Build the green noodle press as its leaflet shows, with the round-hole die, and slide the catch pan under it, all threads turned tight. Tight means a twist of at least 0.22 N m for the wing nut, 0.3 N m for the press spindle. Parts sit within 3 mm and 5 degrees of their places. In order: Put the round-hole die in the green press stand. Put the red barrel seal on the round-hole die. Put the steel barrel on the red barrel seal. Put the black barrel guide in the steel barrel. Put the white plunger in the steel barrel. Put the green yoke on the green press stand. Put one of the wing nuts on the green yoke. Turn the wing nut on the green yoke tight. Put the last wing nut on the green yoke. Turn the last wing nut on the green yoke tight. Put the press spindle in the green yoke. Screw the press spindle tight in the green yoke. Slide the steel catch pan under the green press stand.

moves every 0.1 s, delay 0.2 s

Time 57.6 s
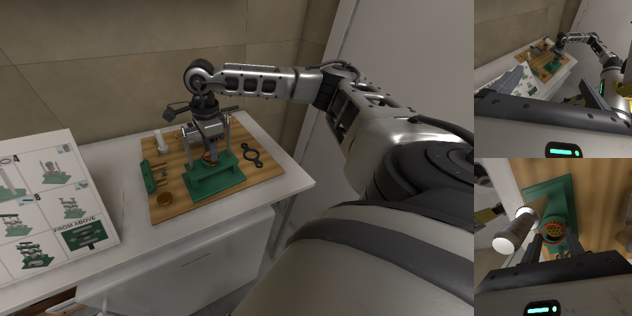C543 R480585348500600499454501589045e552533343 L408476255544549575586500449110e386513180 E458543

hold
hold
R500501501
R500502501500499501500
R501502500
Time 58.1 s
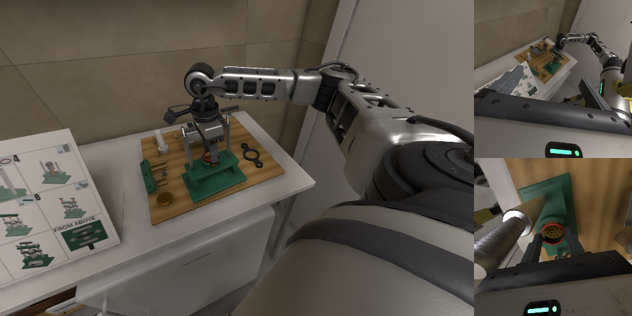C543 R480585349500600500453500589045e552533343 L408476255544549575586500449110e386513180 E458543

R501502500
R500503500
R500505500
R500505500
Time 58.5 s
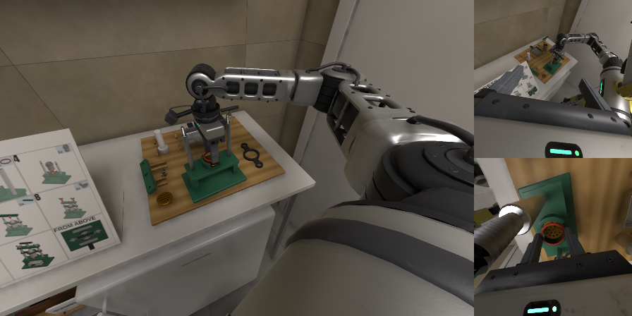C543 R480586349499600500453499588045e552534343 L408476255544549575586500449110e386513180 E458543

R500505500
R500505500
R500505500
R500505500
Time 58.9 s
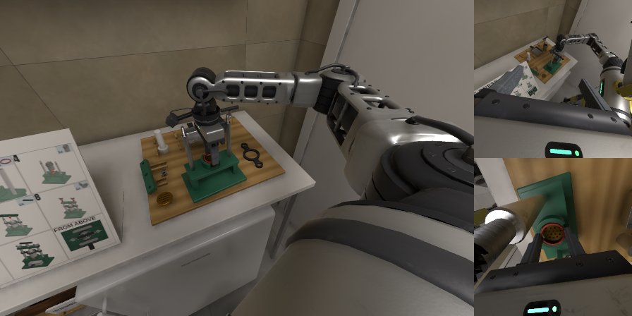C543 R480588349499600500453500588045e552535343 L408476255544549575586500449110e386513180 E458543

R500505500
hold
hold
hold
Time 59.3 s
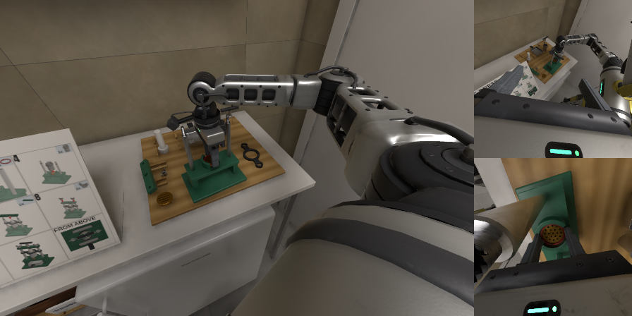C543 R480590349499600500453500588045e552535343 L408476255544549575586500449110e386513180 E458543

R500501500500500500527
hold
hold
hold
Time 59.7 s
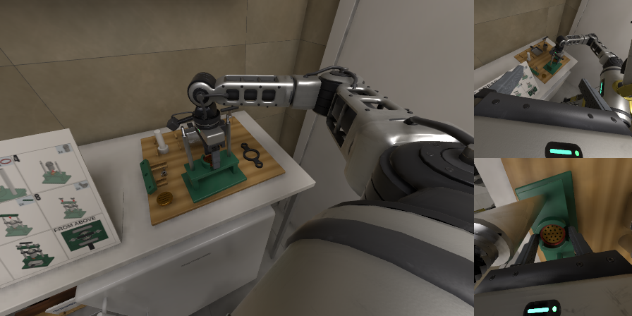C543 R480590349499600500453500588072e552535343 L408476255544549575586500449110e386513180 E458543

R500491501500501500500
R500477502501503501500
R496467508503508502500
R489465519506514504500
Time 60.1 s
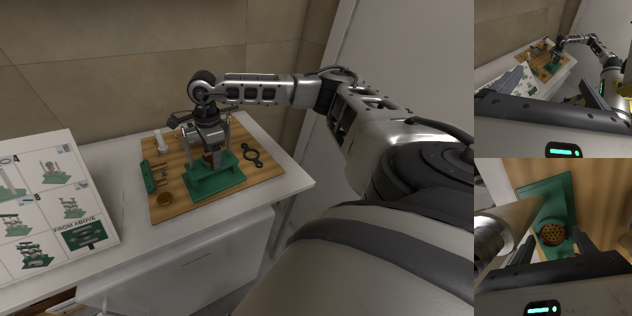C543 R480586349498600500454499589072e553534343 L408476255544549575586500449110e386513180 E458543

R484473528508518506500
R483485532509520507500e492491502
R486495532509520508500
R490498531509520509500
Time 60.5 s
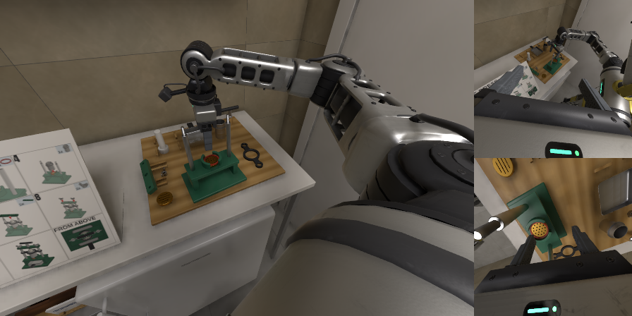C543 R474574359492599512478487597072e550529344 L408476255544549575586500449110e386513180 E458543

R495500531508521509500
R499502532506523509500
R502503532502524509500
R505504532498525509500
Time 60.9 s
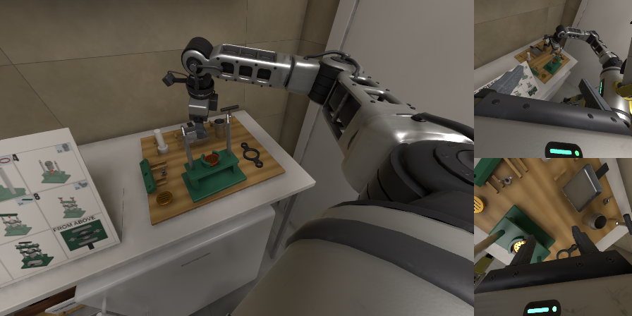C543 R471574373486595526512475596072e549530344 L408476255544549575586500449110e386513180 E458543

R508505532495525508500
R510506532493525507500
R512507534494525508500
R515509538495525509500
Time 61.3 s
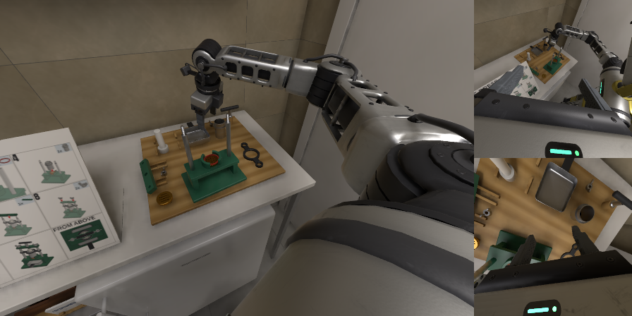C543 R474576387484595526549485586072e548531344 L408476255544549575586500449110e386513180 E458543

R516511540497522509500
R515513538499518508500
R511515529500513506500
R506517518500508503500
